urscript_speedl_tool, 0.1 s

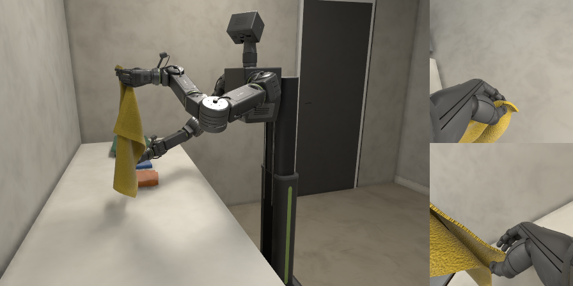R -367 386 1222, 8 17 -98, -100 0 -8, 27, tips 13 19 104, 18 59 105, 3 59 105, -11 58 103, -23 62 92. L -350 0 1140, -91 -17 37, 40 -18 90, 0, tips 14 -42 101, 19 -53 107, 5 -48 106, -10 -42 103, -23 -43 92. Base. Camera 1372, 0 24 97, 100 2 0

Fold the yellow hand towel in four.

speedl(in_tool([0.000, -0.005, 0.001, 0.00, 0.00, 0.00]), a=5) # right
rq_move(190) # right
set_thumb([0.001, 0.021, 0.000]) # right
set_index([0.000, -0.027, 0.000]) # right
set_middle([0.000, -0.015, 0.000]) # right
set_ring([0.000, -0.011, 0.000]) # right
set_little([0.000, -0.016, 0.000]) # right
speedl(in_tool([0.000, 0.000, 0.000, 0.00, 0.00, 0.00]), a=5) # left
rq_move(255) # left
set_thumb([0.000, 0.000, 0.000]) # left
set_index([0.000, 0.000, 0.000]) # left
set_middle([0.000, 0.000, 0.000]) # left
set_ring([0.000, 0.000, 0.000]) # left
set_little([0.000, 0.000, 0.000]) # left
set_base([0.000, 0.000, 0.00])
